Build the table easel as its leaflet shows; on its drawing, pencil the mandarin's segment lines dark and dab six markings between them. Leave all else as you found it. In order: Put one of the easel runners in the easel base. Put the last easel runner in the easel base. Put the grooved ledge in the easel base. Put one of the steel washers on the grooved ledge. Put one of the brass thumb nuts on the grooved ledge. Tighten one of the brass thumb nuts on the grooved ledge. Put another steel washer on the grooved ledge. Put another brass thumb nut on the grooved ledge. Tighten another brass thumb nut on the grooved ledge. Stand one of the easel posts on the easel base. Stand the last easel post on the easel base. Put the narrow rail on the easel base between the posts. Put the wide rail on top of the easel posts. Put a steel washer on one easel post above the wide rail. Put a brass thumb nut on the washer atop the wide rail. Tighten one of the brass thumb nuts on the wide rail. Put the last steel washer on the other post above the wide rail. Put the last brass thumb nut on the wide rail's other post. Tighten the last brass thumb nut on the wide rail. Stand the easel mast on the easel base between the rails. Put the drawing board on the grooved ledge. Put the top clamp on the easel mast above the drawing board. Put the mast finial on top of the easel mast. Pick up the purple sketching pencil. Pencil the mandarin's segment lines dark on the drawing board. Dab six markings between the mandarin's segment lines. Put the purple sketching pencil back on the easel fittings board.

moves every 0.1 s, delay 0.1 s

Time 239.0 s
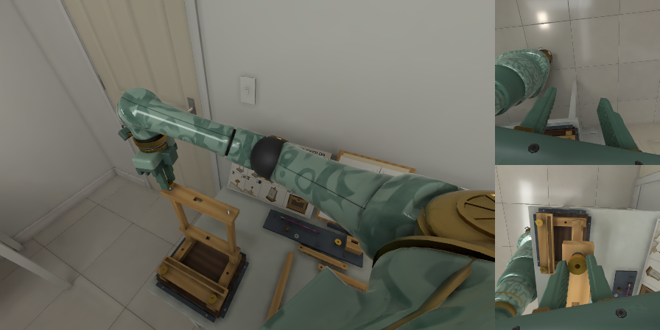C542 R445603344500600500518500598024e514567329 L372602239500600500429500571054e379550166 E465542

R501504500
R501504500
R501504500
R500504499
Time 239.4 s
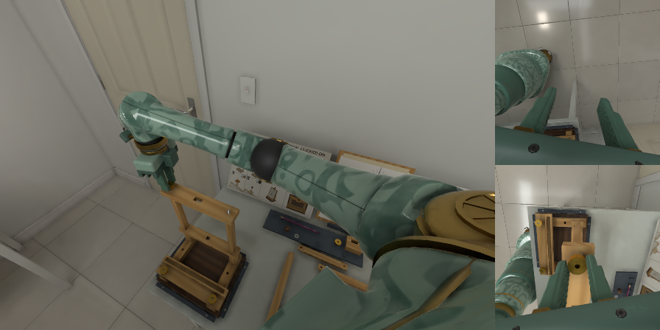C542 R445604344500600500518500598024e514568329 L372602239500600500429500571054e378550166 E465542

hold
hold
hold
R501503500499524500500
R501502500500548500500
